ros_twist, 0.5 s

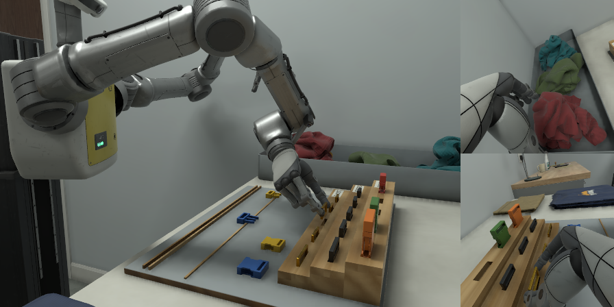R 655 -226 69, 64 -29 -72, -43 -90 -2, 24, tips 14 21 134, 16 73 135, 7 49 68, -11 47 60. L 592 326 293, 0 0 -100, -100 0 0, 104, tips 9 10 133, 25 -112 135, 6 -113 135, -11 -113 131. Base. Camera 490 -987 329, -3 98 -19, 100 3 0

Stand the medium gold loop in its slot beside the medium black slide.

right_twist: {linear: {x: 0.001, y: -0.003, z: -0.004}, angular: {x: 0.00, y: 0.00, z: 0.00}}
right_gripper: {position: 0.009}
right_thumb: {thumb_x: -0.002, thumb_y: 0.002, thumb_z: 0.000}
right_index: {index_x: 0.000, index_y: 0.000, index_z: 0.000}
right_middle: {middle_x: 0.000, middle_y: 0.000, middle_z: 0.000}
right_ring: {ring_x: 0.000, ring_y: 0.000, ring_z: 0.000}
left_twist: {linear: {x: 0.000, y: -0.001, z: 0.000}, angular: {x: 0.00, y: 0.00, z: 0.00}}
left_gripper: {position: 0.104}
left_thumb: {thumb_x: 0.000, thumb_y: 0.000, thumb_z: 0.000}
left_index: {index_x: 0.000, index_y: 0.000, index_z: 0.000}
left_middle: {middle_x: 0.000, middle_y: 0.000, middle_z: 0.000}
left_ring: {ring_x: 0.000, ring_y: 0.000, ring_z: 0.000}
cmd_vel: {linear: {x: 0.000, y: 0.000}, angular: {z: 0.000}}
